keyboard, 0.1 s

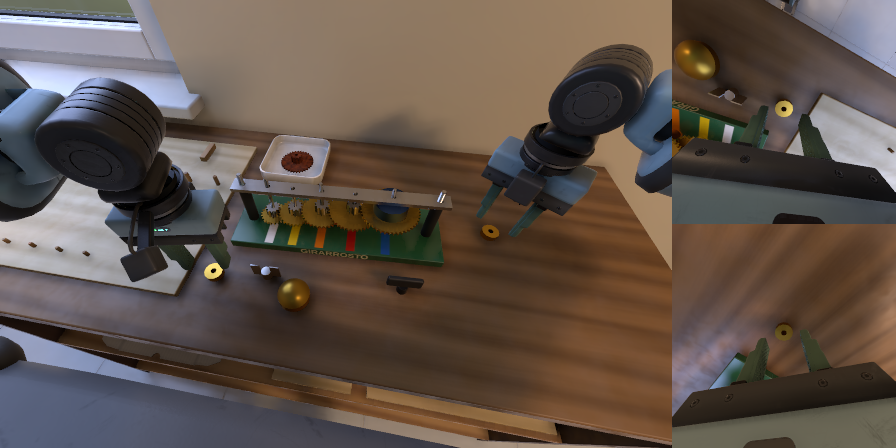R 266 347 277, 0 100 0, 73 0 -69, 44. L -190 346 201, 1 100 0, -100 1 -3, 44. Base. Head 9 52. Camera 1195, 0 79 61, 100 0 0

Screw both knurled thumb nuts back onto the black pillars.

R> f4 L> f4
